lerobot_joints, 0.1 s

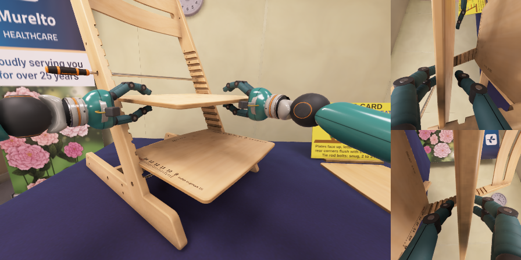R joints 41 40 -17 85 51 -14 -4, 706 -226 311, 92 40 2, -2 -1 100, 33, tips 0 -12 154, 12 38 147, -12 38 147. L joints 61 43 -52 78 -17 11 83, 670 38 304, 63 -78 0, 1 1 -100, 28, tips 0 7 152, 12 -38 147, -12 -38 147. Torso joints 483. Base. Head -11 14. Camera 200 -17 350, 95 -18 -25, -19 -98 0
{"right_j1.pos": 41.0, "right_j2.pos": 39.6, "right_j3.pos": -17.3, "right_j4.pos": 85.0, "right_j5.pos": 51.4, "right_j6.pos": -14.0, "right_j7.pos": -4.1, "right_grip.pos": 26, "right_thumb_x.pos": 0.0, "right_thumb_y.pos": -12.2, "right_thumb_z.pos": 153.8, "right_index_x.pos": 11.5, "right_index_y.pos": 37.6, "right_index_z.pos": 146.7, "right_middle_x.pos": -11.5, "right_middle_y.pos": 38.3, "right_middle_z.pos": 147.0, "left_j1.pos": 61.1, "left_j2.pos": 43.4, "left_j3.pos": -51.9, "left_j4.pos": 78.0, "left_j5.pos": -17.4, "left_j6.pos": 10.5, "left_j7.pos": 83.2, "left_grip.pos": 22, "left_thumb_x.pos": 0.0, "left_thumb_y.pos": 6.6, "left_thumb_z.pos": 152.5, "left_index_x.pos": 11.5, "left_index_y.pos": -38.2, "left_index_z.pos": 146.9, "left_middle_x.pos": -11.5, "left_middle_y.pos": -38.0, "left_middle_z.pos": 146.9, "t1.pos": 482.9, "forward.pos": 0.0, "left.pos": 0.0, "turn_left.pos": 0.0, "pan.pos": -10.7, "tilt.pos": 14.2}

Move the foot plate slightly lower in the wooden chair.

{"right_j1.pos": 42.7, "right_j2.pos": 39.3, "right_j3.pos": -18.5, "right_j4.pos": 82.8, "right_j5.pos": 52.0, "right_j6.pos": -13.3, "right_j7.pos": -4.5, "right_grip.pos": 26, "right_thumb_x.pos": 0.0, "right_thumb_y.pos": -11.6, "right_thumb_z.pos": 153.9, "right_index_x.pos": 11.5, "right_index_y.pos": 38.0, "right_index_z.pos": 146.2, "right_middle_x.pos": -11.5, "right_middle_y.pos": 38.0, "right_middle_z.pos": 147.0, "left_j1.pos": 61.9, "left_j2.pos": 42.3, "left_j3.pos": -52.2, "left_j4.pos": 76.4, "left_j5.pos": -17.5, "left_j6.pos": 10.6, "left_j7.pos": 83.1, "left_grip.pos": 22, "left_thumb_x.pos": 0.0, "left_thumb_y.pos": 6.7, "left_thumb_z.pos": 152.3, "left_index_x.pos": 11.5, "left_index_y.pos": -38.2, "left_index_z.pos": 146.8, "left_middle_x.pos": -11.5, "left_middle_y.pos": -37.9, "left_middle_z.pos": 146.8, "t1.pos": 482.9, "forward.pos": 0.0, "left.pos": 0.1, "turn_left.pos": 0.0, "pan.pos": -10.7, "tilt.pos": 14.2}
